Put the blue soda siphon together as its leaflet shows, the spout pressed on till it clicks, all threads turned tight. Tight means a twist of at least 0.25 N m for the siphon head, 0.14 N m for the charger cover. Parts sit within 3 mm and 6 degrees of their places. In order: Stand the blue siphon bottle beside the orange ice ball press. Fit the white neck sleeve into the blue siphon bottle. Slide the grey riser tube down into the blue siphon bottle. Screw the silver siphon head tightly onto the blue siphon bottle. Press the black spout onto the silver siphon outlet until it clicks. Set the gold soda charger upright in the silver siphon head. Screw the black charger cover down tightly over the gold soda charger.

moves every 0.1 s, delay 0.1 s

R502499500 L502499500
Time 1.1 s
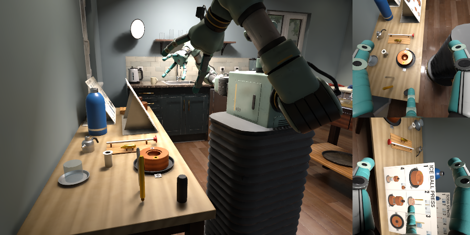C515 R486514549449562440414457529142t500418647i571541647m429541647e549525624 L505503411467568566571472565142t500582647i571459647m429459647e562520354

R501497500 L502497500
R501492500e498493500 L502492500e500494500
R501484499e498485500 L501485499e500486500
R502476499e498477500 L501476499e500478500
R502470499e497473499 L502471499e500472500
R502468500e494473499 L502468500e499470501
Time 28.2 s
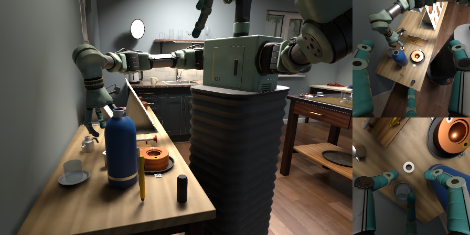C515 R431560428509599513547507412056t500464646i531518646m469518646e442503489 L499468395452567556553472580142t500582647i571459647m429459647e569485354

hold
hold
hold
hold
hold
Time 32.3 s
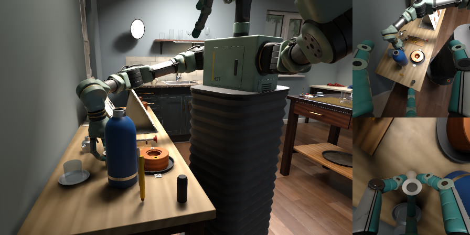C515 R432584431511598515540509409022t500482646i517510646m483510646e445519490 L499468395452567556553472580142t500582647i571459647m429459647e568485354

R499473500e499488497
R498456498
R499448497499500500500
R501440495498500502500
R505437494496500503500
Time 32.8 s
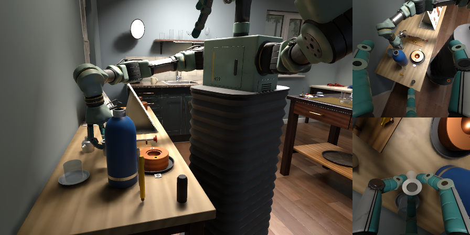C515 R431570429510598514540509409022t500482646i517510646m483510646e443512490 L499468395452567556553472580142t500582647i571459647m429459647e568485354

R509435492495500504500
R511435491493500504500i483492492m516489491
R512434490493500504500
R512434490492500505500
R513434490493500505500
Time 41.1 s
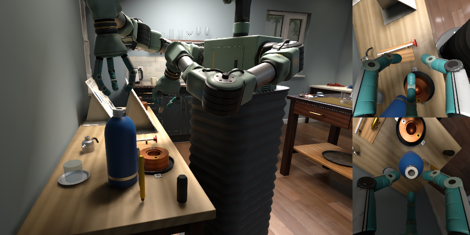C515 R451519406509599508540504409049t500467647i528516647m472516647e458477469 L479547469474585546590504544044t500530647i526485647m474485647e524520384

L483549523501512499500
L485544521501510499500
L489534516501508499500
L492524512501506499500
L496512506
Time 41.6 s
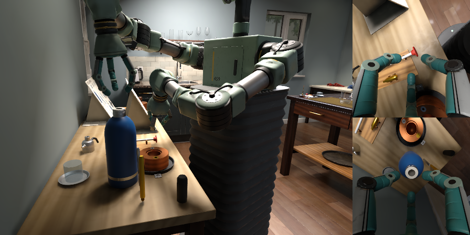C515 R451519406509599508540504409049t500467647i528516647m472516647e458477469 L472569479485585550596500528044t500530647i526485647m474485647e522532394

hold
hold
L502499500
hold
hold
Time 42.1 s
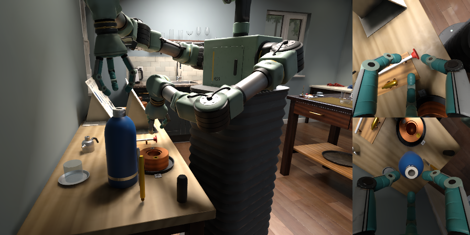C515 R451519406509599508540504409049t500467647i528516647m472516647e458477469 L471572480487585551597500525044t500530647i526485647m474485647e521534396

hold
R502499501 L502498501
L502497501
R502499500
hold
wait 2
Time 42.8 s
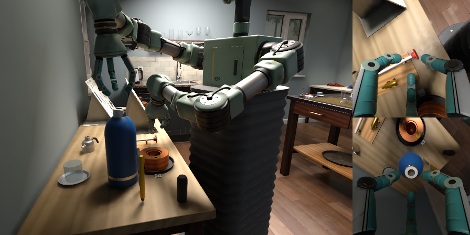C515 R451519406509599508540504409049t500467647i528516647m472516647e458477469 L471572480487585551597500525044t500530647i526485647m474485647e521533396

L500508504t500496500i496502500m504502500e502509505
L499517507t500495498i494503498m506503498
L499525510t500497500i497501500m503501500
L499525510500499501500t500495499i494504498m506504498
L499524510t500489496i487508494m513508494
L499522509t500501501i501499501m499499501
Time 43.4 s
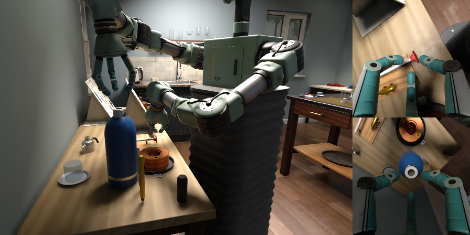C515 R451519406509599508540504409049t500467647i528516647m472516647e458477469 L470579483487585551597500525034t500525646i521488646m479488646e522538399

L499521508t500505502
L499518506
L500512504
hold
Li501500500m499500500
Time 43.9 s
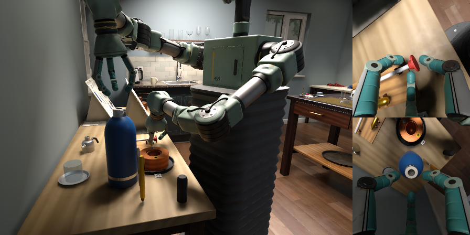C515 R451519406509599508540504409049t500467647i528516647m472516647e458477469 L469588486486585551597500526035t500526647i522487647m478487647e523543403

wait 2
Lt500494500i496503500m504503500
hold
Lt500494500i495502500m505502500
Lt500494500i495502500m505502500
Lt500494500i495502500m505502500
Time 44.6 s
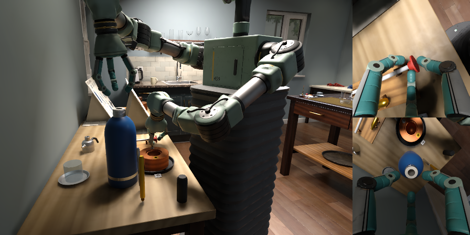C515 R451519406509599508540504409049t500467647i528516647m472516647e458477469 L469589486486585551597500526026t500520647i519489647m481489647e523544403

Lt500494500i495503500m505503500
Lt500494500i495503500m505503500
Lt500499500i498502500m505503500
Lt500495498i494504497m506504497
Lt500488493i485509491m514509491
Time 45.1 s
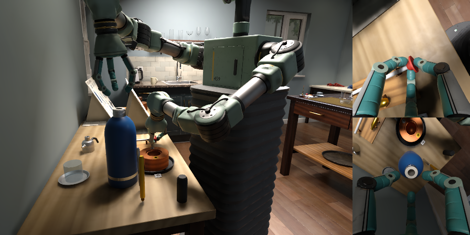C515 R451519406509599508540504409049t500467647i528516647m472516647e458477469 L469589486486585551597500526015t500514648i514491648m486492648e523544403

L501499501t500481489i477513484m522513484
Lt500480488i476514483m523513483
hold
Lm522513484
hold
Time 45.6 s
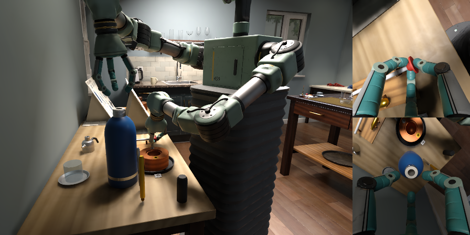C515 R451519406509599508540504409049t500467647i528516647m472516647e458477469 L469589486486585551597500526011t500512646i513492646m488493646e523544403

Lt500482490
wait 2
R502497507498494503500t500502499i497498499m503498499
R502494514496486507500t500507498i492495497m509495497
R502490525494474512500t500502499i497498499m503498499
R501486532492465516500t500500501i501501501m499500501
R501483539491457519500
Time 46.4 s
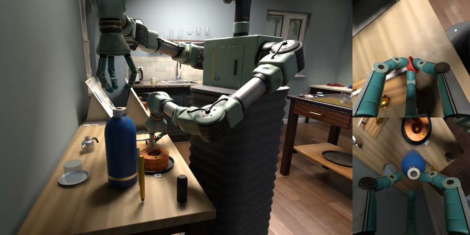C515 R451518409501600505553503415038t500472645i523513645m477513645e453476475 L469589486486585551597500526011t500512646i513492646m488493646e523544403

R501482542490452521500 L501498501
R501481546491448523500 L501491500
R500480548494446523500e478496567 L501481499
R500480549499446524500 L503468493
R500480549504447524500 L504458486e497480484
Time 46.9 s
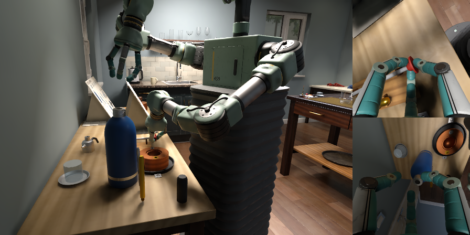C515 R449510427473594480593520471043t500470647i525515647m474515647e441472502 L469586486486585551597500526011t500512646i513492646m488493646e522542402

R500479548510448524500 L504450476503497499500
R500479547515450525500 L501447469508492496500
R500480545517452525500 L498446465513487494500
R500481543517455525500 L495446463517485493500
R500484537515462521500 L493445463519483493500e520500475
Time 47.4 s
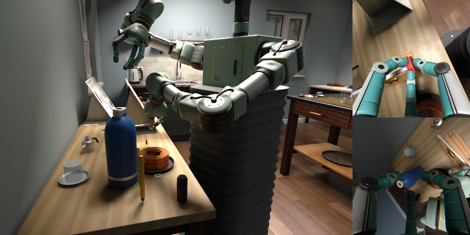C515 R448502448461586466572551547043t500470647i525515647m474514647e439465529 L469566476485581556594495533011t500512646i513492646m488493646e524534392

R500487529512472516500 L493446463519483492500e519501479
R500492517508483509500 L493446463519482492500e517501482
L493446462519482492500
R501498501 L493446462519482492500
L493446463519482492500
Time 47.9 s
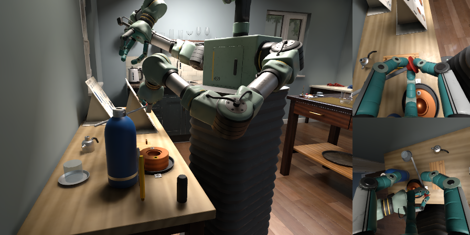C515 R447497460457582462534553578043t500470647i525515647m474515647e442462543 L465542460476565572580472552011t500512646i513492646m488493646e532534382

L493446464519482492500
L493446464519482492500
R502498501500500501500 L494446464519482492500e506497493
L494445464519482492500
R502499500 L494446465519482492500
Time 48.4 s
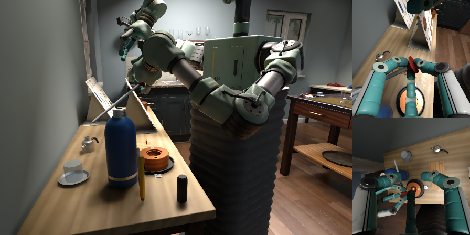C515 R447497460457582463534553578043t500470647i525515647m474515647e442462544 L461517444461546580559446560011t500512646i513492646m488493646e537531376

L493446464519482493500
L493446464519482493500
L494445464519482493500
L494445465519482492500
L494445465519482492500e496484497
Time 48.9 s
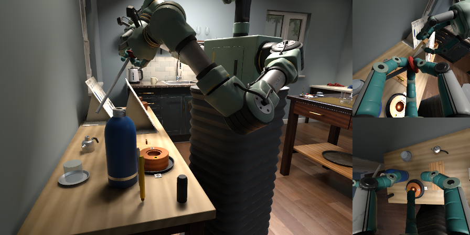C515 R447497460457582463534553578043t500470647i525515647m474515647e442462543 L457493428444529578535423554011t500512646i513492646m488493646e539527373

L493446465520482492500
L493448465522481492500
L494464469527481491500
L496487474533482491500
L498508484532486493500
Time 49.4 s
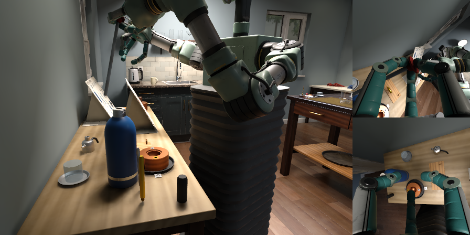C515 R447497460457582463534553578043t500470647i525515647m474515647e442461543 L453470412426514566511406532011t500512646i513492646m488493646e537520371

L500517492525491495500
L501514498515495498500
hold
hold
hold
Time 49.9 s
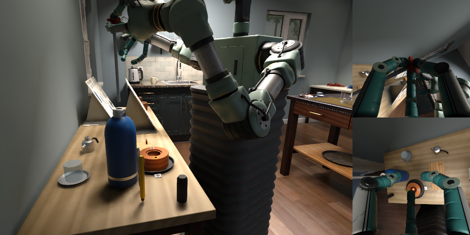C515 R447497460457582463534553578043t500470647i525515647m474515647e442462543 L452475407418498557502400499011t500512646i513492646m488493646e539535377

hold
hold
hold
R502498499
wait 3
L502505498
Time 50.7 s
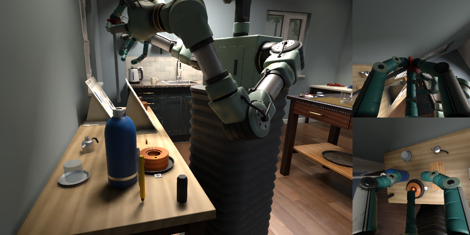C515 R447497460457582463534553578043t500470647i525515647m474515647e442461543 L452475407418498557502400499011t500512646i513492646m488493646e539535377

L503513496
R501499500 L503522496e506519507
L502527498e507523509
L501535500
L501542501
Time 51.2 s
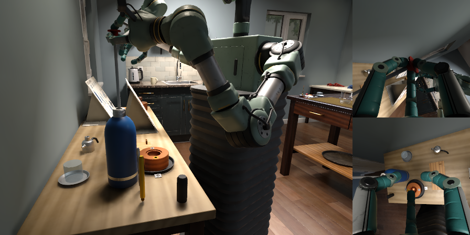C515 R447497460457582463534553578043t500470647i525515647m474515647e442461543 L452483406418498557502400499011t500512646i513492646m488493646e541540378

L502549501
L502553500
L502555500
L501555500e519532520
L501552501
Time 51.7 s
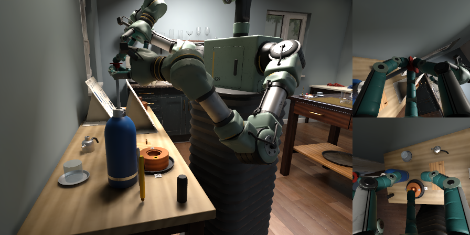C515 R447497460457582463534553578043t500470647i525515647m474515647e442461543 L452506406418498557502400499011t500512646i513492646m488493646e550554384

L501547501
L502539500
L502531500
L502523500
L501518500
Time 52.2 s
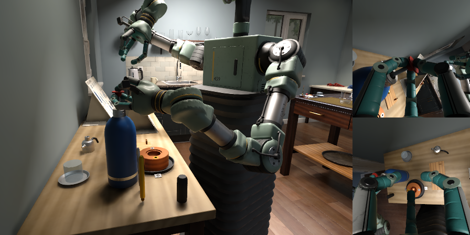C515 R447497460457582463534553578043t500470647i525515647m474515647e442461543 L452525406418498557502400499011t500512646i513492646m488493646e557564391

L501510500
hold
hold
hold
Lt500491495i487508493m512507493
L502497500t500499500i499500500m501500500
